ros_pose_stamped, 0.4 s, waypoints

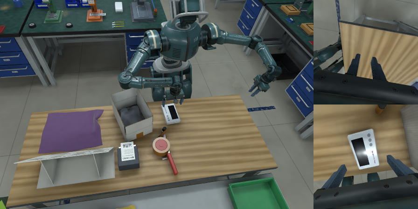R 374 -156 131, -2 -2 -100, -7 -100 2, 110. L 452 398 174, -5 -25 -97, 98 -20 0, 30. Base. Camera 1110 -546 1167, -58 22 -79, 29 96 5
right_pose: {position: {x: 0.3739, y: -0.1557, z: 0.1311}, orientation: {x: 0.999, y: -0.037, z: -0.008, w: 0.008}}
right_gripper: {position: 0.1096}
left_pose: {position: {x: 0.4519, y: 0.3983, z: 0.1739}, orientation: {x: 0.769, y: 0.626, z: -0.101, w: 0.081}}
left_gripper: {position: 0.0303}
base: {forward: 0.0000, left: 0.0000, turn_left: 0.000}

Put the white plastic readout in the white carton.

right_pose: {position: {x: 0.3743, y: -0.1558, z: 0.0201}, orientation: {x: 0.999, y: -0.034, z: -0.008, w: 0.008}}
left_pose: {position: {x: 0.4520, y: 0.3985, z: 0.1738}, orientation: {x: 0.769, y: 0.626, z: -0.101, w: 0.081}}
base: {forward: -0.0001, left: -0.0001, turn_left: 0.000}
